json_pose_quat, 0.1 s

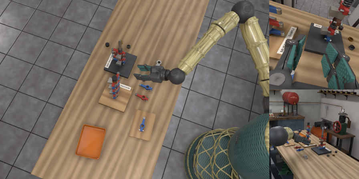R 825 -158 101, 87 -2 -50, -2 -100 0, 47. Camera 689 436 1364, 9 -36 -93, -94 -35 4
{"arm": {"position": [0.825, -0.158, 0.101], "rotation": [0.006, 0.865, -0.009, 0.501], "gripper": 0.047}}

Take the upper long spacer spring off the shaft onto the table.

{"arm": {"position": [0.860, -0.176, 0.133], "rotation": [0.004, 0.864, -0.005, 0.503], "gripper": 0.044}}
